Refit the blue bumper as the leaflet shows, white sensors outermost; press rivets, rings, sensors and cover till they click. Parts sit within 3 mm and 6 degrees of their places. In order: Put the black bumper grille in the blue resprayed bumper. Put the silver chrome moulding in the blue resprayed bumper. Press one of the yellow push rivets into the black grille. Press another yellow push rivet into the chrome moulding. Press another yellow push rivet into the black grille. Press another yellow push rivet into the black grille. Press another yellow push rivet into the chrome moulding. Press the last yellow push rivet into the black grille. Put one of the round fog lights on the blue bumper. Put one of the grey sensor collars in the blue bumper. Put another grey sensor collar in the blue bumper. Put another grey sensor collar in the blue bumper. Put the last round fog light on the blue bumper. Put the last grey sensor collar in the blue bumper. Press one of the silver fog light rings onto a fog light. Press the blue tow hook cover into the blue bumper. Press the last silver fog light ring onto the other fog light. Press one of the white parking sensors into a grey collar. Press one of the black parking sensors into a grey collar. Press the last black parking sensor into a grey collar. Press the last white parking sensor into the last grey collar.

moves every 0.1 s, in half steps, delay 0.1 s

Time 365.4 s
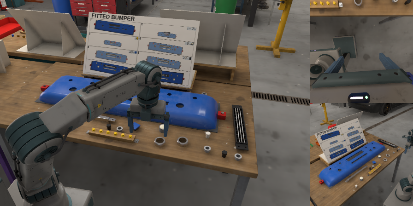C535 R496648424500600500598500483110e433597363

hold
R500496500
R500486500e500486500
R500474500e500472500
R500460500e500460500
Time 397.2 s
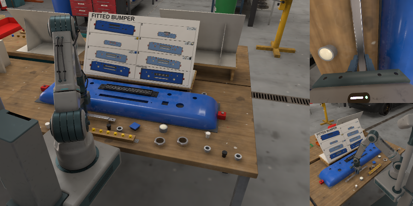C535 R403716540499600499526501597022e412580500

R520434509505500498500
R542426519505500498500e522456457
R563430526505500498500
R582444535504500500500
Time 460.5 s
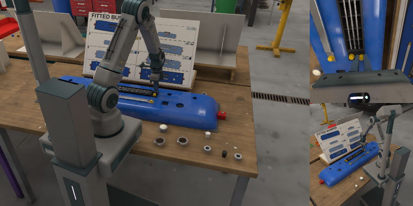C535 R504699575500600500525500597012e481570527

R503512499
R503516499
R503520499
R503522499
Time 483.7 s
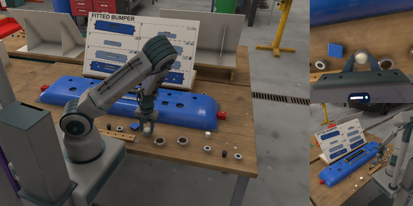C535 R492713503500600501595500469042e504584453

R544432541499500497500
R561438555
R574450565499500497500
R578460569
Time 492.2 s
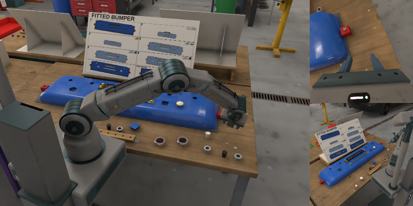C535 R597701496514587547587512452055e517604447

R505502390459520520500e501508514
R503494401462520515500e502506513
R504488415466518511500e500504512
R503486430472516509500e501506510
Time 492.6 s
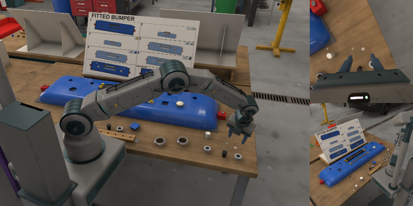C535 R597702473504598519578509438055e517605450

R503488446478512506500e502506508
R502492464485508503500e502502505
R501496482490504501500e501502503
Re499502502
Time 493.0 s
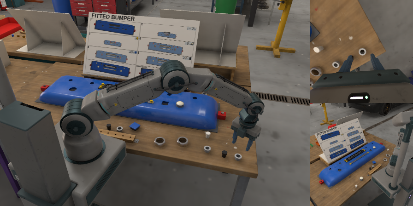C535 R598700461500600502571502430055e518606451

R500500500
hold
hold
R500508500500500500490
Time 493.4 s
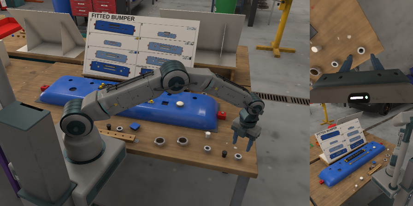C535 R598700460500600500571500429055e518606452

R500518500
R500538500
R498552499
R498558499
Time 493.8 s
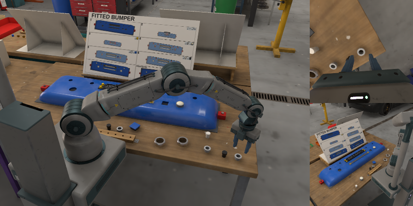C535 R598706460500600500571500429045e519608452

R498552499
R500540500
R500524500
R500510500
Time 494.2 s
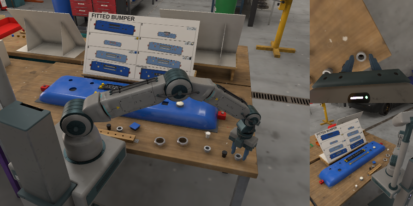C535 R598715460500600500571500429045e521615452

hold
hold
hold
R500500500503500499460
R500500500503500499460
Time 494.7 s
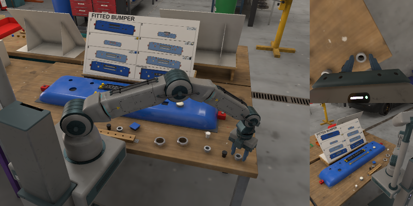C535 R598716460500600501571500429045e521615452

R500500500500500500463
hold
hold
hold
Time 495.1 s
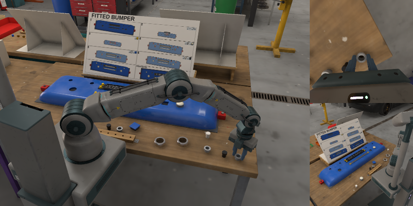C535 R598716460500600501571501429031e521615452

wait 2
R500488500
R498474503
R490460522
R482450545498498499500
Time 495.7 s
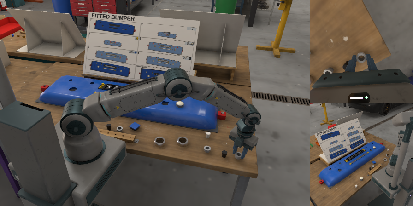C535 R597713460500600501571501429031e520614452

R474450570498496499500
R466454589498494499500
R464462597498494499500
R463466598497494498500
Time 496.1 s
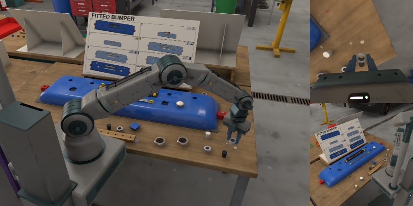C535 R593704473501600500573499431031e516604459

R462470600
R462474600498496499500
R462476600499494497500
R461480602499494497500
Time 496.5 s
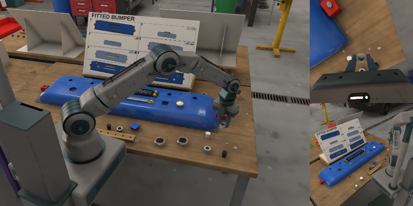C535 R584697497502600498575497434031e509599470

R463480603499496497500
R463482603498496499500
R461484602498494499500
R461486602499494497500
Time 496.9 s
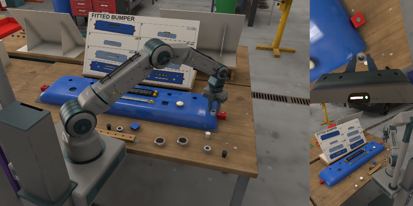C535 R576693518504600497577495437031e504598481

R463488603499496497500
R463490603499496497500
R461494602498494499500
R463496598498494499500
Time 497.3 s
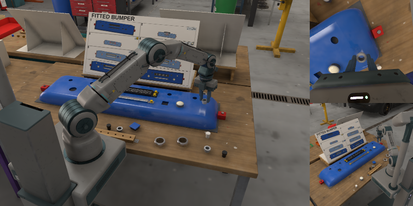C535 R569691537506600496579493439031e498601493

R466504589499496497500
R470508577499498497500
R478516559499498497500
R486522541
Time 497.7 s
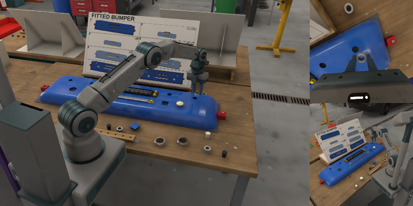C535 R561691558507600495581491442031e494609503

R495522518500498500500
R497516505
R500508500
R500504500
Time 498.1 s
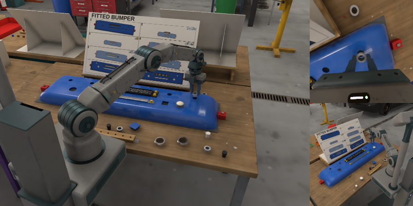C535 R560695561508600495582491443031e494615506

hold
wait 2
R500502500
R500506500
R501510498
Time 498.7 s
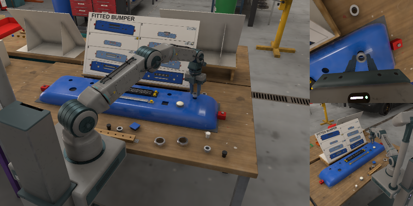C535 R560696561508600495582491443031e494615506

R501512498
R501512498
R497510501
R496506502
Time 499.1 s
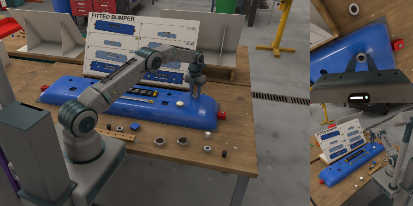C535 R560698561508600495582491443031e494616506

R496504502501500503500
R500506500506500510500
R501508498509500512500
R501510498507500511500
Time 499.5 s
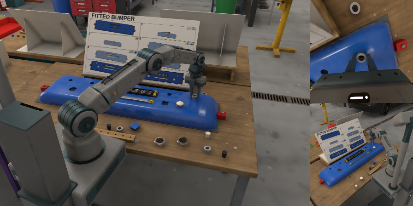C535 R560700562503600498582496443031e495617506

R501508498
R500510500502500504500
R500508500502500501500
R501504498
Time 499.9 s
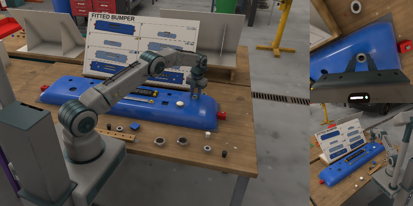C535 R560702561499600501582501443031e498620504

hold
hold
R501502498498500499515
hold
R500502500
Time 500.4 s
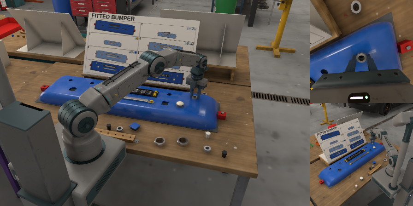C535 R560702561500600501582501443042e498620504

hold
R500494500
R500486500500498500500
R500482500500492500500
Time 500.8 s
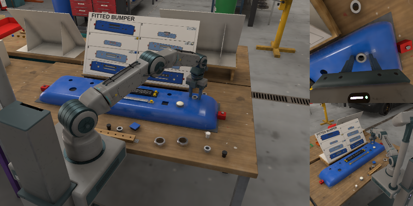C535 R560701561500600500582500443046e498620504

R501488498500482500500
R504494498500474500500
R505494496500468500500
R505494496500464500500
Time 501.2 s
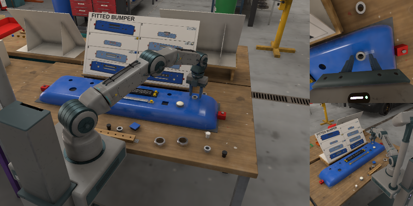C535 R561699561500600500589500455046e498618503

R504494498499462502500
R504494498499462502500
R504494498500464500500
R505492496500464500500
